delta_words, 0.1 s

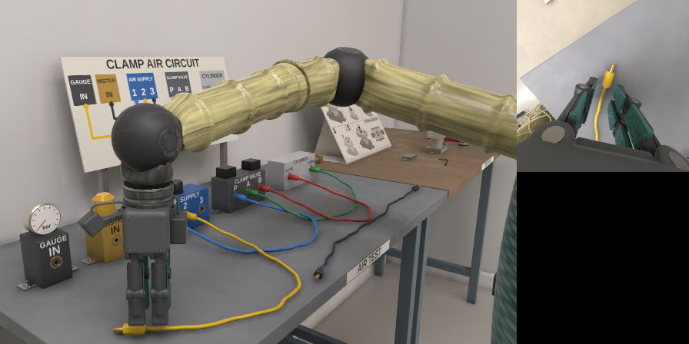R -148 329 564, -4 100 0, -11 0 99, 30. Camera 377, 0 25 97, 100 0 0

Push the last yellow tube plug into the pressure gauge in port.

R left 4 down 23 tipright 2
